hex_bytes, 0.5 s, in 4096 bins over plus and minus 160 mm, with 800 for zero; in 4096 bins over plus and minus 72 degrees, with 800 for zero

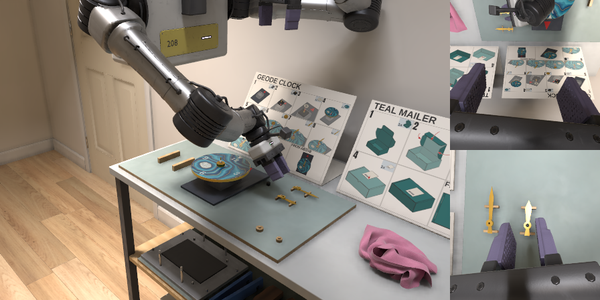R 160 570 1086, 51 79 -35, -56 0 -83, 29. L 141 167 1170, -3 100 -5, -56 2 83, 94. Base. Camera 670, 0 42 91, 100 -1 0

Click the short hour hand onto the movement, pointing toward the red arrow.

7EE7CF96E8BA8B3732B1B800800800800800800000800800800
